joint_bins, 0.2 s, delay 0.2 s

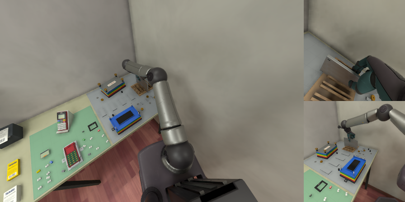R joints 1 67 32 45 111 -76 -80, 755 19 961, 0 0 -100, 38 -93 0, 15, tips 15 32 125, 23 62 125, 6 62 125, -10 40 66, -22 39 60. Torso joints 721. Base. Camera 15 133 1598, 58 -17 -80, -28 -96 0

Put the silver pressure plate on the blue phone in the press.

128 127 128 129 128 128 129 40 128 128 128 128 128 128 128 128 128 128 128 128 128 128 128 128 128 128 128
